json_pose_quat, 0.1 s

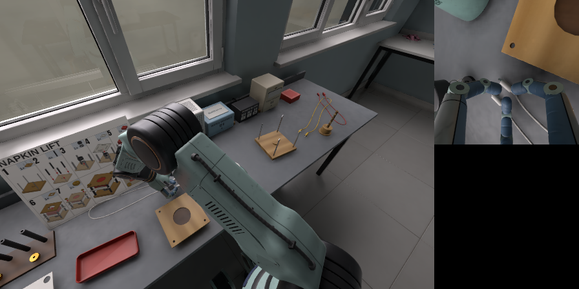R 468 81 22, -10 -52 -85, 15 84 -53, 19, tips 0 -18 132, 15 9 132, -15 9 132. Base. Camera 41 165 720, 56 -39 -74, -57 -82 0
{"arm": {"position": [0.468, 0.081, 0.022], "rotation": [0.028, -0.088, -0.958, 0.272], "gripper": 0.019, "thumb": [0.000, -0.018, 0.132], "index": [0.015, 0.009, 0.132], "middle": [-0.015, 0.009, 0.132]}, "base": [0.000, 0.000, 0.000]}

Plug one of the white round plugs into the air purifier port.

{"arm": {"position": [0.467, 0.079, 0.012], "rotation": [0.028, -0.087, -0.958, 0.272]}}
